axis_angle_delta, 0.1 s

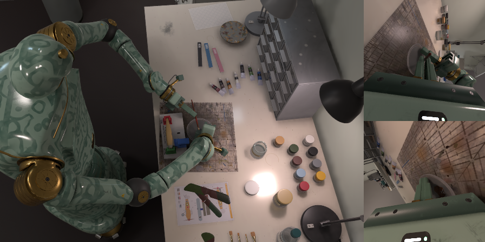R 611 79 17, 27 69 -67, -24 -63 -74, 0. L 543 132 63, 75 -49 -44, 12 -56 82, 4. Base. Camera 422 -522 1354, 5 43 -90, 100 -6 3

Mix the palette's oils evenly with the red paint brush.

right position: -0.1 0.0 -0.8; rotation: -0.86 0.51 0.08 0.9
left position: -0.2 1.4 -0.2; rotation: 0.65 0.76 -0.08 0.2; gripper: 0.0
